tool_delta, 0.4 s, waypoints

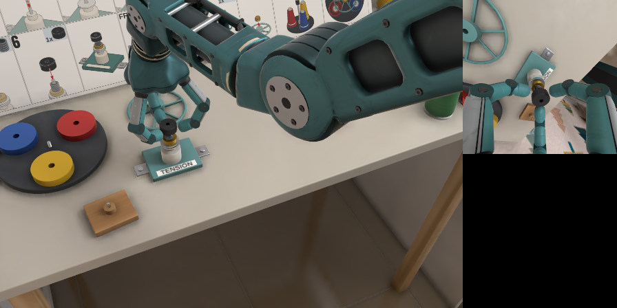R -96 572 563, 10 98 -19, 46 -22 -86, 35, tips 0 -26 137, 22 13 137, -22 13 137. Camera 648, 1 74 67, 100 -1 0

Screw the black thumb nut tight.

R500501500500500501490t500506500i495497500m505497500
